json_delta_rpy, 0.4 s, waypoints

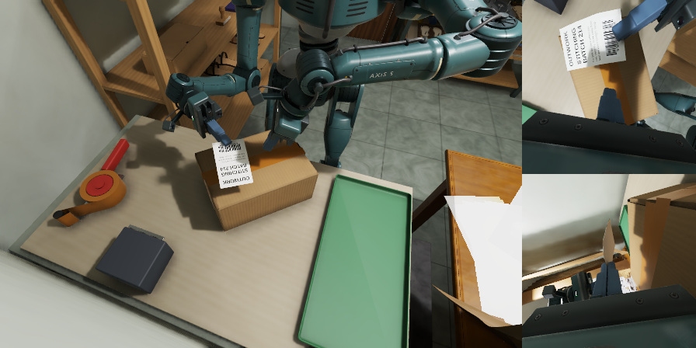R 476 -196 223, 61 77 -18, -14 -12 -98, 0. L 463 -94 221, 4 -37 -93, -99 -10 0, 0. Base. Camera 877 -22 682, -57 -13 -81, -20 98 -1

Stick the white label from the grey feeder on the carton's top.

{"right": {"position": {"x": -62.6, "y": 25.9, "z": -47.7}, "rotation": {"roll": -0.2, "pitch": 1.5, "yaw": 8.4}}, "left": {"position": {"x": 0.4, "y": 0.2, "z": 0.4}, "rotation": {"roll": -0.1, "pitch": -0.1, "yaw": -0.5}, "grip": 0.01}, "base": {"forward": -0.4, "left": 0.2, "turn_left": 0.0}}
